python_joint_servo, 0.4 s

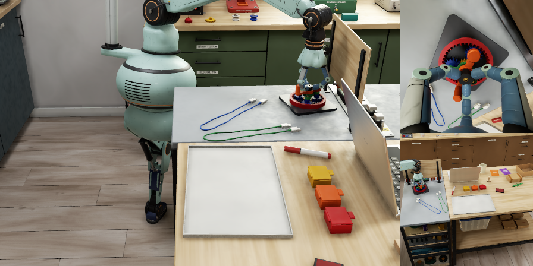R joints 105 62 48 8 72 32, -198 -663 941, -1 0 -100, -76 -65 1, 22, tips 0 -20 132, 17 8 132, -16 10 132. Torso joints 262. Base. Camera -1771 -955 1621, 80 36 -48, 41 -91 0
arm.servo_j([1.833, 1.080, 0.840, 0.144, 1.263, 0.560])
arm.gripper.move(0.022)
arm.move_thumb(0.000, -0.020, 0.132)
arm.move_index(0.017, 0.008, 0.132)
arm.move_middle(-0.016, 0.010, 0.132)
torso.move(0.262)
base.move(0.000, 0.000, 0.000)

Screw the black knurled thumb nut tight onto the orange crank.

arm.servo_j([1.838, 1.064, 0.824, 0.143, 1.293, 0.012])
arm.gripper.move(0.032)
arm.move_thumb(0.000, -0.025, 0.132)
arm.move_index(0.021, 0.011, 0.133)
arm.move_middle(-0.021, 0.013, 0.132)
